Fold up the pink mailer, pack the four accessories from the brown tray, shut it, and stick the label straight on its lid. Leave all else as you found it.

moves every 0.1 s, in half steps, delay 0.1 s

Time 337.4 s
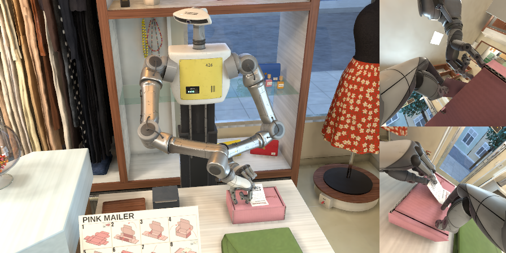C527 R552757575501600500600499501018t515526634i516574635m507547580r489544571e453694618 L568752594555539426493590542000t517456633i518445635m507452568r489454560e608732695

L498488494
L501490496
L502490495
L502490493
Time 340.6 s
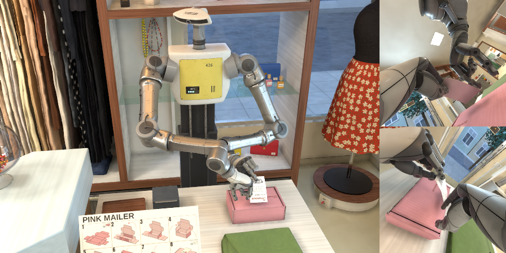C527 R551748572501600500600499501019t515526635i516576635m507547580r489544571e452689615 L568738589555539426493590542000t517456633i518445635m507452568r489454560e611729691

R517454489
R505482496
R498496501 L498498501
hold
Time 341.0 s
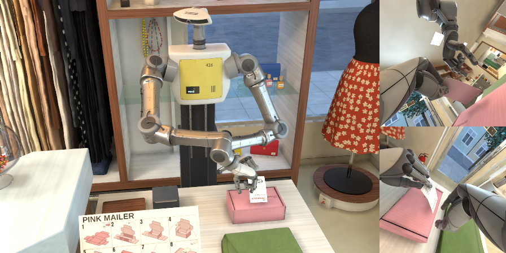C527 R555738569500600500600500501018t515526635i516575636m507547580r489544571e455684613 L568738589555539426493590542000t517456633i518445635m507452568r489454560e611729691

hold
L496504501499502496500
L494510502500502494500
L494512502502502493500
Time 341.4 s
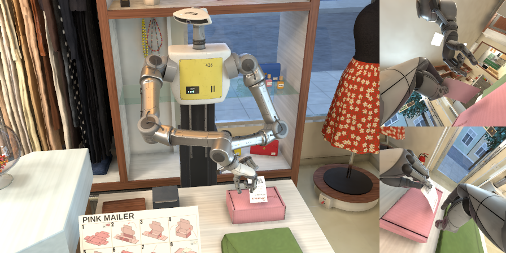C527 R555738569501600500600499501018t515526635i516575636m507547580r489544571e455684613 L568738589555538426495591542000t517456633i518445635m507452568r489454560e611729690

L492512503502502493500
L494508502
hold
hold
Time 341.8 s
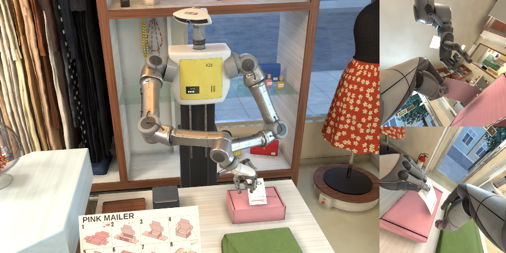C527 R555738569501600500600499501018t515526635i516575636m507547580r489544571e455684613 L567741589556536426499590543000t517456633i518445635m507452568r489454560e611729690

hold
L498508507
L498518511
R499498503 L497520514
